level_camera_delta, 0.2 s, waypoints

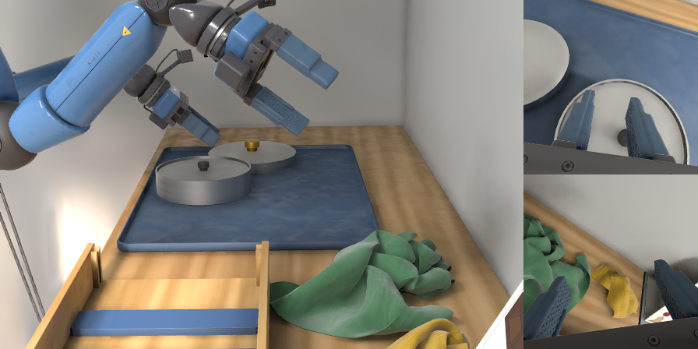R 56 210 1064, 79 57 -24, 31 -69 -65, 94. L -104 384 1619, 75 66 7, 10 0 -100, 37. Camera 491, -1 27 96, 100 2 0

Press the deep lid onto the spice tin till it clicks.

R500500500 L517501550500487499514
